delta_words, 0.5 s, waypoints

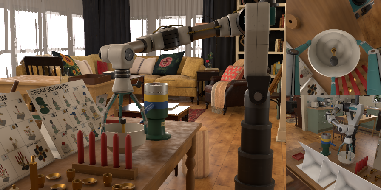R -78 344 1372, 0 100 0, 17 0 -98, 169, tips 0 -89 200, 80 45 199, -79 45 199. Base. Camera 457, 0 15 99, 100 1 0

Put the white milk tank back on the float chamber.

R right 15 up 125 away 33 tipaway 0 close 15t500520505i466484506m534484506 B500500500
